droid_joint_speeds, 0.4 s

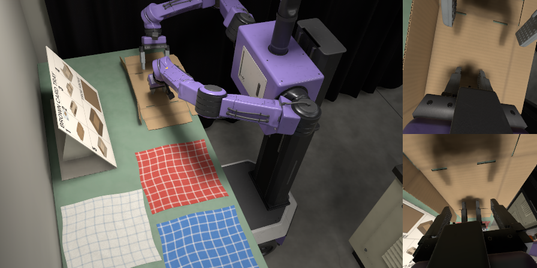R joints 112 103 65 118 -42 -91 127, 386 -369 81, 10 49 -86, -99 0 -11, 94. L joints 95 -21 68 65 -57 -53 5, 397 -286 20, 0 -43 -90, -100 -1 0, 40. Torso joints 682. Base. Camera 706 937 1185, -26 -60 -75, -94 33 7

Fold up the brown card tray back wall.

[-0.07, 1.08, 0.00, 0.63, -0.34, 0.08, -0.53, 0.00, 0.00, 0.00, 0.00, -0.01, 0.00, 0.00, 0.00, 0.57, -0.001, 0.000, 0.000, 0.000]
